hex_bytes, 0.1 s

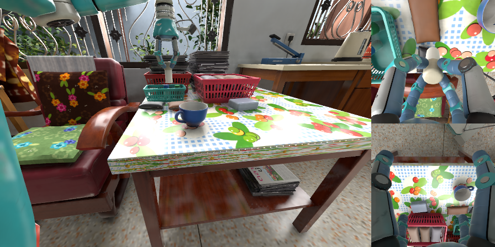R 202 -147 178, 0 100 0, -79 0 61, 126, tips 0 -73 123, 72 0 123, 0 72 123, -72 0 123. L -64 9 494, 0 100 -1, 78 -1 -62, 22, tips 0 17 123, 18 0 122, 0 -18 123, -17 0 122. Camera 180, 0 45 90, 100 0 0

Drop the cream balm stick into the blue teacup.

8008008008008008000008008008008008008008008008008008008007A6914800800800800F20800800800800800800800800800800800800
